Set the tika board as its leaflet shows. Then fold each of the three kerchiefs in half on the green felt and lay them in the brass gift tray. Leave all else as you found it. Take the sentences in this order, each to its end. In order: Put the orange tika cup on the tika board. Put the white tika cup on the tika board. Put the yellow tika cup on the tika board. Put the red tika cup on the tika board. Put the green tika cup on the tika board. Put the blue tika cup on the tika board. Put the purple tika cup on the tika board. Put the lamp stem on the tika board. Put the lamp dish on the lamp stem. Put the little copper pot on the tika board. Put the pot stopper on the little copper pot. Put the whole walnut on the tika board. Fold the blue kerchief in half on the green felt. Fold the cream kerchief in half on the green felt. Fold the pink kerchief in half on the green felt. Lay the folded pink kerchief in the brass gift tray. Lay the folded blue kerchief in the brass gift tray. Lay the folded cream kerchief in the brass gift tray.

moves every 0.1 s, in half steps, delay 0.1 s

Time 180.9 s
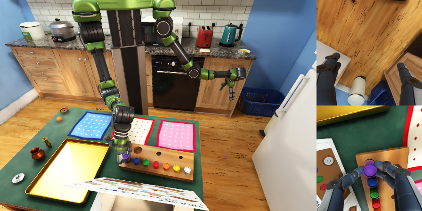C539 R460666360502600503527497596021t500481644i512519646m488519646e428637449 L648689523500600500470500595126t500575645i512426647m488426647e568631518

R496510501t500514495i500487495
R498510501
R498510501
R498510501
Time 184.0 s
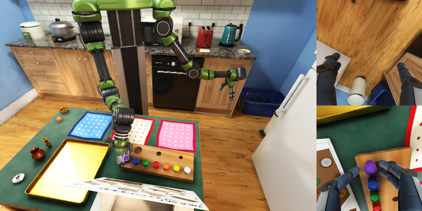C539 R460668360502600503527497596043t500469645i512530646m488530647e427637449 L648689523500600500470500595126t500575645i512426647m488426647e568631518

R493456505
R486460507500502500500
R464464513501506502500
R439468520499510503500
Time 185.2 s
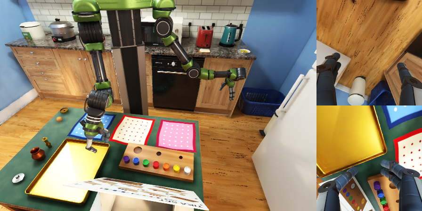C539 R427653370501600500546500589052t500465645i512534646m488534647e416643457 L648689523500600500470500595126t500575645i512426647m488426647e568631518

R380492532500530500500
R378492532500532500500
R376494533501532502500
R376494533501534502500
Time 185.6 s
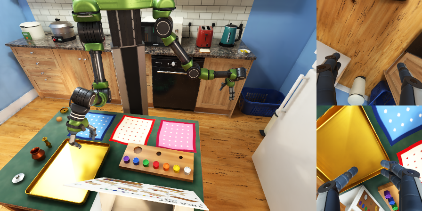C539 R408652375501600500560500580052t500465645i512534646m488534647e410644460 L648689523500600500470500595126t500575645i512426647m488426647e568631518

R379494530501534502500
R381494529500534500500
R384496528500532500500
R386498527500532500500
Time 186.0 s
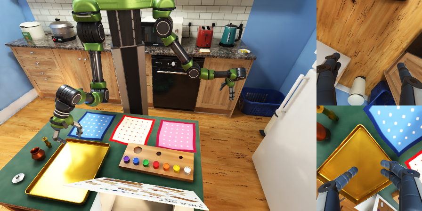C539 R389651379501600500574500567052t500465645i512534646m488534647e405645462 L648689523500600500470500595126t500575645i512426647m488426647e568631518

R392498525501530502500
R399498522501528502500
R408498521501524502500
R415500519500522500500
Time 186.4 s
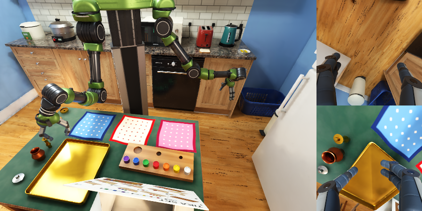C539 R372651383501600500584500554052t500465645i512534646m488534647e400645462 L648688523500600500470500595126t500575645i512426647m488426647e568631518

R421502517500520500500
R426506514500518500500
R433510514501516502500
R438512512501516502500
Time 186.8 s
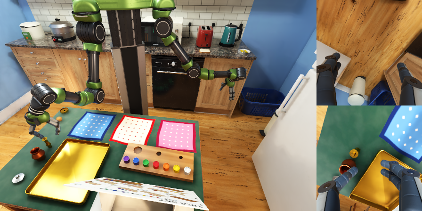C539 R361651386501600500589499545052t500465645i512534646m488534647e396644461 L648688523500600500470500595126t500575645i512426647m488426647e568630518

R447514511501514502500
R456512508500510500500
R467510508500508500500
R476508505
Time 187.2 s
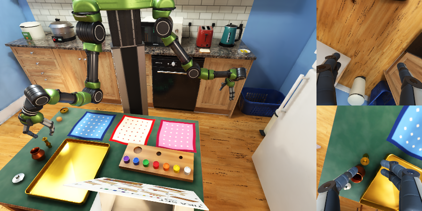C539 R350653387500600500593500537052t500465645i512534646m488534647e394644461 L648688523500600500470500595126t500575645i512426647m488426647e568631518

hold
hold
R496500501
hold
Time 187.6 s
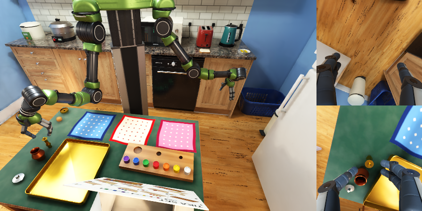C539 R348654388500600500594500535052t500465645i512534646m488534647e393644461 L648688523500600500470500595126t500575645i512426647m488426647e568631518

hold
R496504501
R496512501
R496520500
R496528500
R496534500
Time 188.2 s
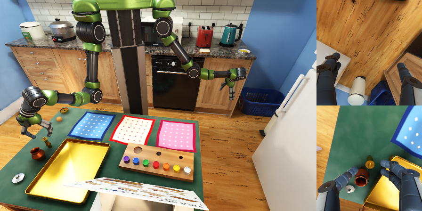C539 R347655388500600500594500535052t500465645i512534646m488534647e393644462 L648688523500600500470500595126t500575645i512426647m488426647e568631518

R496536500
R498536501
R498536501t500504500i500496500m500496500
R498534501t500505500i500495500m500495500
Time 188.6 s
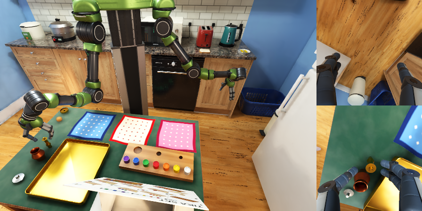C539 R347660387500600500594500535052t500465645i512534646m488534647e394645464 L648688523500600500470500595126t500575645i512426647m488426647e568631518

R498532501m500495500
R498528501t500501500i500499500m500499500
R499522503t500505499i500496499m500496499
R498516501t500501500i500499500m500498500
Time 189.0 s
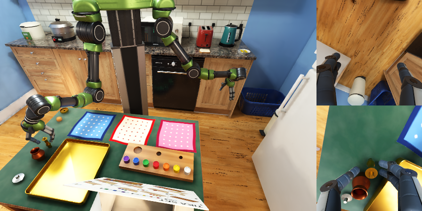C539 R347666387500600500594500535044t500469645i512530647m488529647e395645466 L648688523500600500470500595126t500575645i512426647m488426647e568631518

Rt500504499i500496499m500496499
R498506501t500499500i500501500m500501500
Ri500500501m500501500
Rt500499501
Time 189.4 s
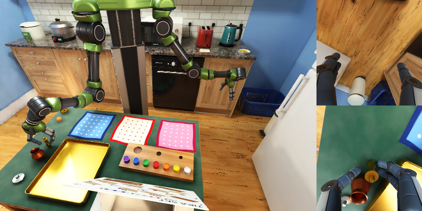C539 R347668387500600500594500535038t500472645i512527646m488527646e395646466 L648688523500600500470500595126t500575645i512426647m488426647e568631518

Rt500503501i500497501m500496501
Ri500495500
Rt500505500i500494499m500495500
Rt500505500i500494500m500494500
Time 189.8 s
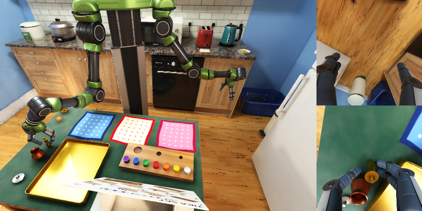C539 R347668387500600500594500535034t500474646i512525647m488525647e395646466 L648688523500600500470500595126t500575645i512426647m488426647e568631518

Rt500505500i500495500m500494500
Rt500505500i500495500m500495500
Rt500505500i500494500m500494500
Rt500505500i500495500m500494500
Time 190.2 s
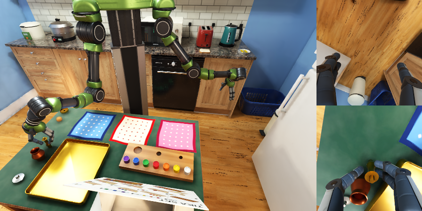C539 R347668387500600500594500535022t500479646i512519647m488519647e395646466 L648688523500600500470500595126t500575645i512426647m488426647e568631518

Rt500505500i500495500m500494500
Rt500505500i500495500m500494500
Rt500505500i500495500m500494500
Rt500505500i500495500m500494500
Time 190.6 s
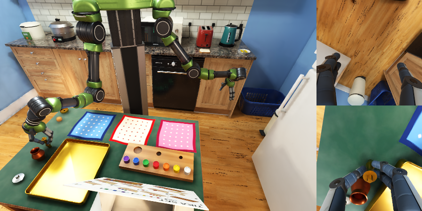C539 R347668387500600500594500535010t500485646i512513647m488512647e395646466 L648688523500600500470500595126t500575645i512426647m488426647e568631518

Rt500500499i500494500m500499499
Rt500499500i500497500
Rt500505498i500498499m500495498
Rt500509497i500498498m500493498
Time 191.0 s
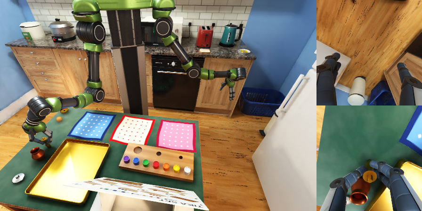C539 R347668387500600500594500535008t500485646i512510647m488511647e395646466 L648688523500600500470500595126t500575645i512426647m488426647e568631518

hold
Ri500496498
Rt500506498
hold
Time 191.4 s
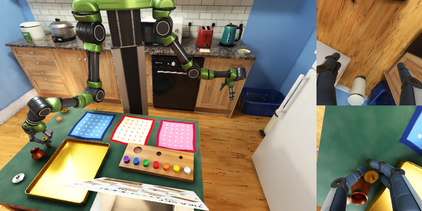C539 R347668387500600500594500535006t500488645i512510647m488511647e395646466 L648688523500600500470500595126t500575645i512426647m488426647e568631518

hold
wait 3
R501500502
hold
hold
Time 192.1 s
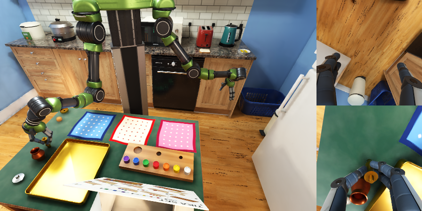C539 R347668387500600500594500535006t500487645i512510646m488511647e395646466 L648688523500600500470500595126t500575645i512426647m488426647e568631518

hold
R498494501t500507497i500495498m500492497
R498486501t500509497i500494498m500491497
R498472501
R499462503
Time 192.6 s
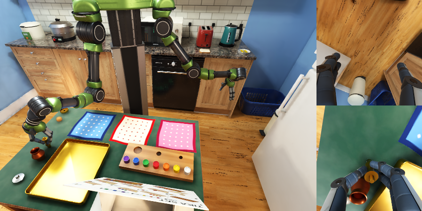C539 R347668387500600500594500535005t500488645i512510646m488511647e395646466 L648688523500600500470500595126t500575645i512426647m488426647e568631518

R498454505m500490496
R500452504t500509496i500494497
R511454507500498500500t500511495i500493497m500488495
R525458505500496500500t500512495i500492497
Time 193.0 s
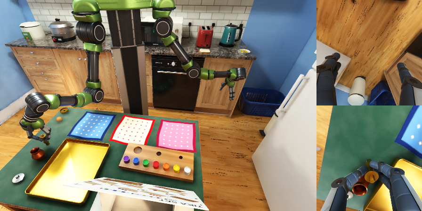C539 R347663388500600500594500535005t500488645i512509646m488511648e394645464 L648688523500600500470500595126t500575645i512426647m488426647e568631518

R556462507500490500500t500512495i500492497m500487495
R586466507500486500500m500487494
R609474507500480500500
R621480504500478500500
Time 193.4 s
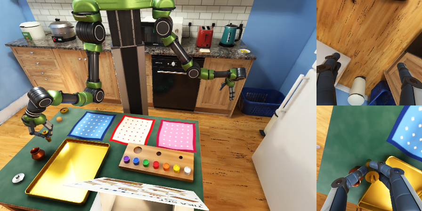C539 R354655388500600500592500539004t500489645i512508646m488511648e396645464 L648688523500600500470500595126t500575645i512426647m488426647e568631518

R625488503499476498500
R625494498499474498500
R625498498501472497500
R626498496501468497500
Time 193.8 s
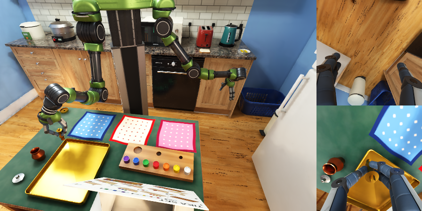C539 R374653389499600500586501550004t500489645i512508646m488511647e402646467 L648689523500600500470500595126t500575645i512426647m488426647e568631518

R630498494499466498500
R635498495499464498500
R638498494499464498500
R640498491499464498500
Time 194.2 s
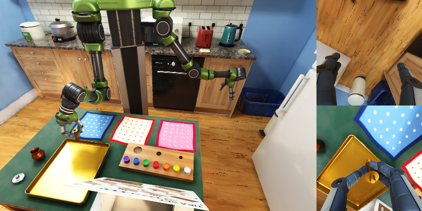C539 R395653387500600500576500565004t500489645i512508646m488511647e407647470 L648689523500600500470500595126t500575645i512426647m488426647e568631518

R639500489499464498500
R641500488502464499500
R640500487502464499500
R639498485499466498500
